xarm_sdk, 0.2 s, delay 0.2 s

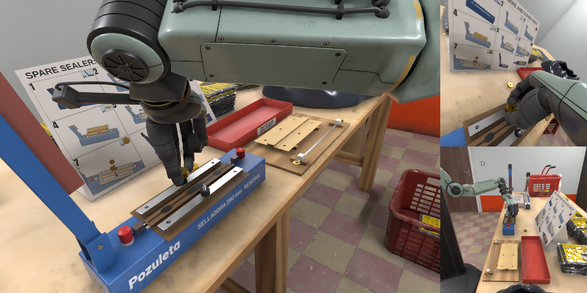R 114 602 100, 0 0 -100, 98 21 0, 19, tips 20 36 149, 31 74 151, 8 75 150, -13 49 80. Base. Camera -239 406 352, 83 28 -48, 27 -96 -9
arm.set_servo_cartesian([113.6, 602.0, 100.4, -179.9, 0.1, 102.4])
arm.set_gripper_position(143)
arm.move_thumb(19.8, 36.0, 149.0)
arm.move_index(30.7, 73.8, 150.7)
arm.move_middle(8.4, 75.3, 149.8)
arm.move_ring(-13.4, 48.8, 79.5)
base.move(0.0, 0.0, 0.0)

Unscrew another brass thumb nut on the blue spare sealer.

arm.set_servo_cartesian([113.8, 601.6, 99.6, -179.8, 0.2, 124.6])
arm.set_gripper_position(15)
arm.move_thumb(20.9, 52.2, 144.4)
arm.move_index(29.8, 65.6, 147.9)
arm.move_middle(7.8, 69.4, 147.5)
arm.move_ring(-13.3, 48.8, 75.5)
base.move(0.1, 0.0, 0.0)
